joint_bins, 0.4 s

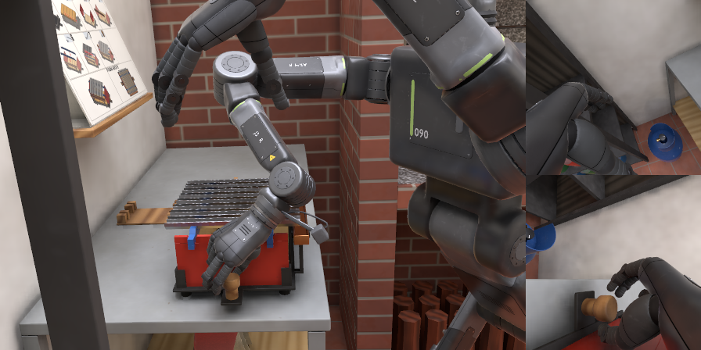R joints 97 25 -126 115 34 -77 80, 460 -136 882, 17 -45 -87, 94 34 0, 45, tips 12 18 124, 23 77 125, 7 77 125, -10 40 66, -21 39 60. L joints 94 25 -39 70 72 -103 16, 559 154 1270, -11 -16 -98, -90 43 3, 96, tips 15 12 123, 21 -106 124, 4 -106 125, -13 -107 122, -28 -104 102. Torso joints 326. Base. Camera 771 650 1364, -43 -85 -31, -88 46 -5

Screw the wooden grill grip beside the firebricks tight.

128 127 128 130 128 126 130 122 129 128 127 128 128 128 128 128 128 128 128 128 128 128 128 128 128 128 128 128 128 128 255 128 128 128 128 128 128 128 128 128 128 128 128 128 128 128 128 128 128 128
